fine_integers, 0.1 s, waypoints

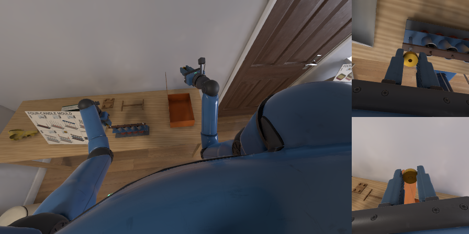R 588 -277 1299, 97 11 -23, 11 -99 1, 25. L 616 290 989, 0 0 -100, -28 -96 0, 26. Base. Camera 92 -25 1739, 46 -18 -87, -37 -93 0
58818,-27670,129912,-24129,-1431,-19039,2549,61592,28976,98921,-31077,4416,29,2579,0,0,0

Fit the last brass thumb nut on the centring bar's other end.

58747,-27690,129888,-24126,-1431,-19045,60,61575,28969,97953,-31120,4482,-50,37,-66,-26,-8
